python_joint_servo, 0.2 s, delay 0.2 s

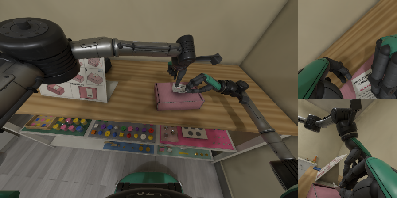R joints 27 40 -10 83 135 -78 -69, 490 -188 115, -2 86 -52, 28 50 82, 0, tips 16 38 124, 23 50 125, 7 47 125, -10 43 56, -22 42 51. L joints 107 3 -99 82 63 -70 76, 541 -141 125, 3 0 -100, -98 18 -3, 42, tips 15 -19 124, 23 -75 125, 6 -76 125, -10 -40 66, -21 -39 60. Torso joints 242. Base. Head 0 41. Camera 139 0 441, 66 0 -75, 0 -100 0
right.servo_j([0.467, 0.699, -0.170, 1.444, 2.348, -1.359, -1.198])
right.gripper.move(0.000)
right.move_thumb(0.016, 0.038, 0.124)
right.move_index(0.023, 0.050, 0.125)
right.move_middle(0.007, 0.047, 0.125)
right.move_ring(-0.010, 0.043, 0.056)
right.move_little(-0.022, 0.042, 0.051)
left.servo_j([1.865, 0.045, -1.735, 1.424, 1.103, -1.224, 1.331])
left.gripper.move(0.042)
left.move_thumb(0.015, -0.019, 0.124)
left.move_index(0.023, -0.075, 0.125)
left.move_middle(0.006, -0.076, 0.125)
left.move_ring(-0.010, -0.040, 0.066)
left.move_little(-0.021, -0.039, 0.060)
torso.move(0.242)
base.move(0.000, 0.000, 0.000)
head.move(0.001, 0.719)

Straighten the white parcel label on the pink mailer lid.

right.servo_j([0.460, 0.702, -0.166, 1.454, 2.351, -1.358, -1.194])
right.move_thumb(0.016, 0.057, 0.117)
right.move_index(0.021, 0.040, 0.120)
right.move_middle(0.005, 0.040, 0.121)
right.move_ring(-0.011, 0.042, 0.056)
left.servo_j([1.866, 0.046, -1.735, 1.425, 1.103, -1.224, 1.332])
left.gripper.move(0.041)
left.move_thumb(0.016, -0.018, 0.124)
left.move_index(0.023, -0.076, 0.126)
left.move_middle(0.006, -0.076, 0.126)
head.move(-0.002, 0.719)
